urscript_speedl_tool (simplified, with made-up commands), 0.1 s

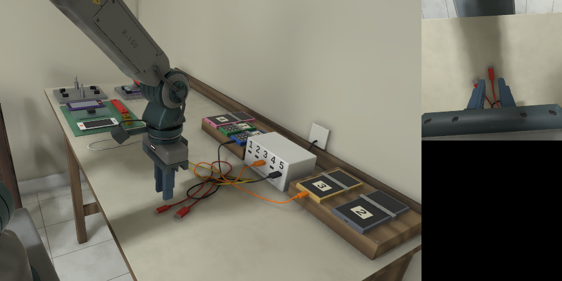R -66 406 577, 1 100 0, -56 1 83, 22. Base. Camera 1278, 3 44 90, 100 -8 0

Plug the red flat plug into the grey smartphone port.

speedl(in_tool([0.008, 0.001, 0.028, 0.00, 0.00, 0.00]), a=5)
rq_move(203)
set_base([0.000, 0.000, 0.00])
